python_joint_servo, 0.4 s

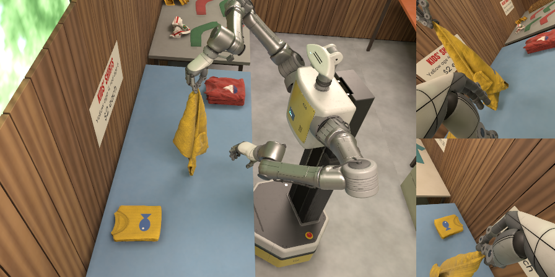R joints 126 60 -87 111 97 -71 66, 600 -58 570, 0 0 -100, 97 26 1, 0, tips 21 62 128, 29 62 137, 5 45 129, -11 52 132. L joints 129 90 -139 131 -54 16 151, 444 176 336, 8 -13 -99, -51 84 -16, 48, tips 13 -19 134, 25 -83 136, 7 -83 135, -12 -83 131. Torso joints 743. Base. Camera 877 1109 1590, -19 -64 -74, -97 23 4
right.servo_j([2.207, 1.049, -1.519, 1.941, 1.691, -1.232, 1.153])
right.gripper.move(0.000)
right.move_thumb(0.021, 0.062, 0.128)
right.move_index(0.029, 0.062, 0.137)
right.move_middle(0.005, 0.045, 0.129)
right.move_ring(-0.011, 0.052, 0.132)
left.servo_j([2.252, 1.564, -2.424, 2.293, -0.948, 0.288, 2.637])
left.gripper.move(0.048)
left.move_thumb(0.013, -0.019, 0.134)
left.move_index(0.025, -0.083, 0.136)
left.move_middle(0.007, -0.083, 0.135)
left.move_ring(-0.012, -0.083, 0.131)
torso.move(0.743)
base.move(0.000, 0.000, 0.000)

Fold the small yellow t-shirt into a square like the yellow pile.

right.servo_j([2.288, 1.002, -1.570, 1.995, 1.674, -1.367, 1.486])
right.move_thumb(0.023, 0.087, 0.110)
right.move_index(0.020, 0.033, 0.122)
left.servo_j([2.141, 1.618, -2.314, 2.271, -0.939, 0.358, 2.572])
left.gripper.move(0.046)
left.move_index(0.025, -0.083, 0.135)
